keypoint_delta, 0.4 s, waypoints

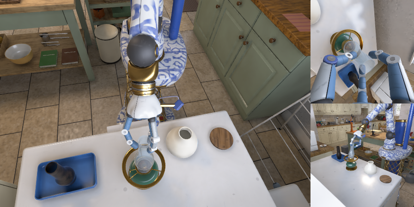R 1 491 187, 5 79 -61, -52 -50 -69, 35, tips 0 -24 145, 22 13 146, -23 13 146. Base. Camera 729, 5 83 55, 100 -6 0

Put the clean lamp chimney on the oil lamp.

R500498465492507519507530535t500501499i492499498m509497496 B500500500
